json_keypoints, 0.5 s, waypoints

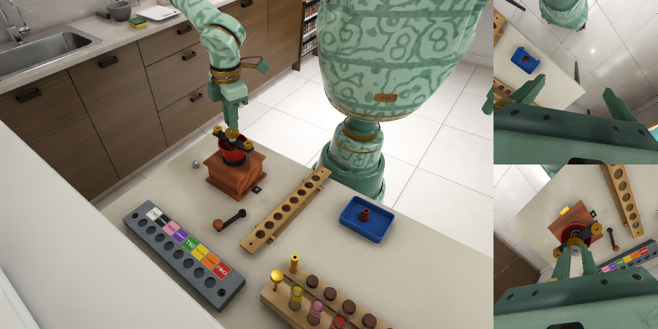R 312 -407 209, -1 0 -100, 82 57 -1, 21. L 362 181 308, 0 1 -100, 0 100 1, 110. Base. Camera 917 -271 654, -71 -12 -70, -13 99 -4
{"right": {"points": [313.0, -406.7, 329.2, 295.2, -418.2, 209.4, 328.4, -395.0, 209.1]}, "left": {"points": [362.4, 180.2, 427.9, 362.3, 245.9, 308.3, 362.3, 115.9, 307.6]}, "base": [0.0, 0.0, 0.000]}

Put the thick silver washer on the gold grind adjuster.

{"right": {"points": [313.3, -407.3, 308.7, 303.9, -412.8, 188.8, 320.3, -401.4, 188.7]}, "left": {"points": [362.2, 180.1, 428.0, 362.2, 245.8, 308.4, 362.2, 115.8, 307.6]}, "base": [-0.1, 0.0, 0.000]}
